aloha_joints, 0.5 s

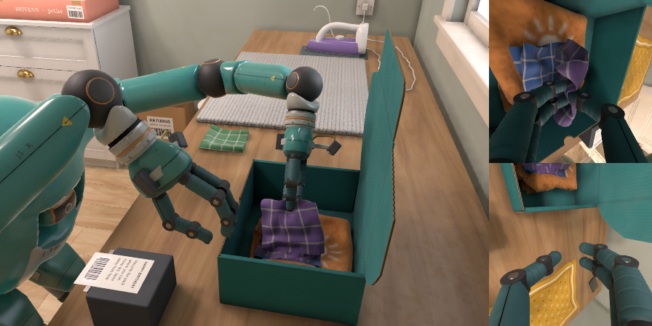R joints 143 82 -66 114 85 -93 63, 576 -201 991, 64 1 -77, 77 2 64, 24, tips 0 -21 145, 12 20 147, -12 20 147. L joints 131 53 -72 64 -58 78 -47, 657 28 879, 1 -59 -81, 2 -81 59, 0, tips 0 5 145, 12 -9 147, -12 -7 147. Torso joints 230. Base. Camera 726 -640 1382, -20 83 -53, 97 23 0
[2.290, 0.924, -1.248, 1.117, -1.016, 1.358, -0.819, 0.00, 0.000, 0.005, 0.145, 0.012, -0.009, 0.147, -0.012, -0.007, 0.147, 2.493, 1.423, -1.144, 1.990, 1.476, -1.620, 1.100, 0.19, 0.000, -0.021, 0.145, 0.012, 0.020, 0.147, -0.012, 0.020, 0.147, 0.230, 0.000, 0.000, 0.000]

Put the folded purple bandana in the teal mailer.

[2.259, 0.959, -1.262, 1.152, -1.038, 1.359, -0.834, 0.00, 0.000, -0.025, 0.125, 0.012, 0.016, 0.134, -0.012, 0.018, 0.133, 2.492, 1.423, -1.144, 1.990, 1.476, -1.620, 1.100, 0.19, 0.000, -0.021, 0.145, 0.012, 0.020, 0.147, -0.012, 0.020, 0.147, 0.230, 0.000, 0.000, 0.000]
